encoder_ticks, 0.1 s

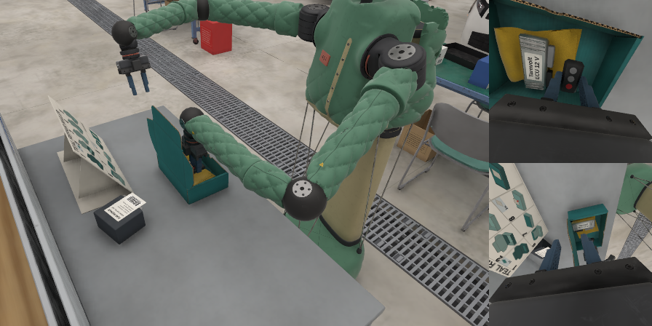R joints 87 55 -85 96 106 -82 -61, 811 -298 305, -6 34 -94, -98 -20 0, 39. L joints 65 25 -82 104 67 -92 87, 691 -38 87, -1 0 -100, -18 98 1, 33. Torso joints 772. Base. Camera 989 958 939, -35 -69 -63, -90 43 4
3040,2673,1078,3142,3250,1113,1350,39,2790,2338,1116,3232,2815,996,3033,33,772,0,0,2048

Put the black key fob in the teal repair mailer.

3040,2674,1079,3141,3251,1112,1349,39,2770,2335,1098,3212,2788,1025,3025,0,771,0,0,2048
